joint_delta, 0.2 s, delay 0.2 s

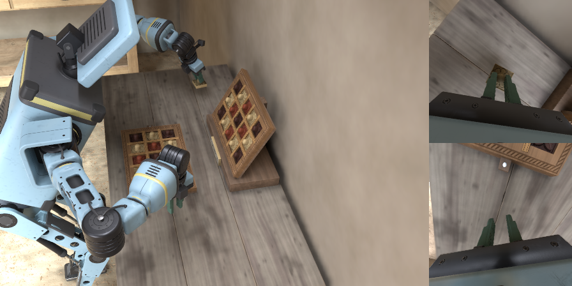R joints 123 76 -91 128 -88 91 -67, 392 -340 81, -2 1 -100, 87 49 -1, 26. L joints 127 54 -98 99 -109 79 -107, 606 343 93, 35 17 -92, 43 -90 -1, 17. Torso joints 351. Base. Camera 260 -1352 1238, 18 73 -66, 98 -22 3

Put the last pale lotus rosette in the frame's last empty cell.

R499505502493488505488500 L494496516651497496478483 B500500500
